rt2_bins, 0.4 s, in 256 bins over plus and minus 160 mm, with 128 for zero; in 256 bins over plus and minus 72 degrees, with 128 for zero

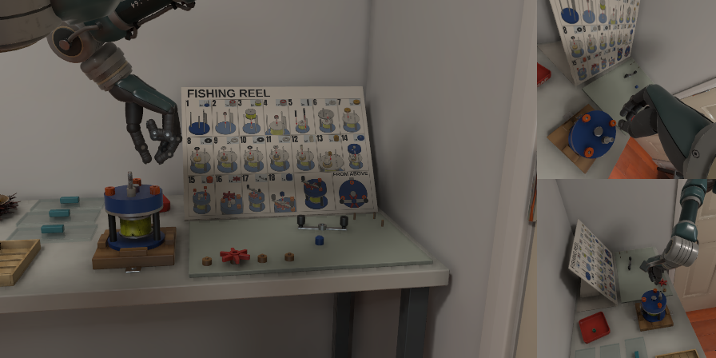R 491 -250 179, 0 1 -100, 28 -96 -1, 5, tips 15 36 125, 21 57 125, 4 56 125, -10 40 66, -22 39 59. Base. Camera -369 -321 361, 96 -14 -26, -14 -99 1

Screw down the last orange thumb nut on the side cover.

0 128 128 129 128 128 139 243 128 128 128 128 128 128 128 128 128 128 128 128 128 128 128 128 128 128
